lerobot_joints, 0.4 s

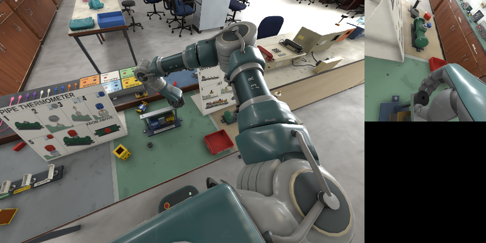R joints 98 27 -116 86 -83 105 -3, 516 -168 169, -1 1 -100, -52 -85 0, 21, tips 17 28 124, 24 65 126, 6 64 125, -11 43 56, -22 41 51. Torso joints 799. Base. Head -24 57. Camera 118 -32 656, 49 -22 -84, -41 -91 0
{"j1.pos": 97.8, "j2.pos": 27.0, "j3.pos": -116.3, "j4.pos": 85.8, "j5.pos": -82.5, "j6.pos": 104.9, "j7.pos": -3.2, "grip.pos": 22, "thumb_x.pos": 16.5, "thumb_y.pos": 28.3, "thumb_z.pos": 124.5, "index_x.pos": 23.7, "index_y.pos": 65.0, "index_z.pos": 125.7, "middle_x.pos": 5.9, "middle_y.pos": 64.4, "middle_z.pos": 125.3, "ring_x.pos": -10.5, "ring_y.pos": 42.6, "ring_z.pos": 56.1, "little_x.pos": -21.9, "little_y.pos": 41.4, "little_z.pos": 51.2, "t1.pos": 799.0, "forward.pos": 0.0, "left.pos": 0.0, "turn_left.pos": 0.0, "pan.pos": -24.1, "tilt.pos": 57.3}

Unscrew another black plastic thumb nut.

{"j1.pos": 104.5, "j2.pos": 32.8, "j3.pos": -123.0, "j4.pos": 107.8, "j5.pos": -108.5, "j6.pos": 92.1, "j7.pos": -35.0, "grip.pos": 7, "thumb_x.pos": 14.8, "thumb_y.pos": 45.0, "thumb_z.pos": 119.5, "index_x.pos": 22.7, "index_y.pos": 54.5, "index_z.pos": 123.4, "middle_x.pos": 5.8, "middle_y.pos": 56.6, "middle_z.pos": 122.2, "ring_x.pos": -10.5, "ring_y.pos": 43.4, "ring_z.pos": 56.0, "little_x.pos": -21.4, "little_y.pos": 41.5, "little_z.pos": 51.3, "t1.pos": 797.3, "forward.pos": 0.0, "left.pos": 0.0, "turn_left.pos": 0.0, "pan.pos": -24.0, "tilt.pos": 57.3}
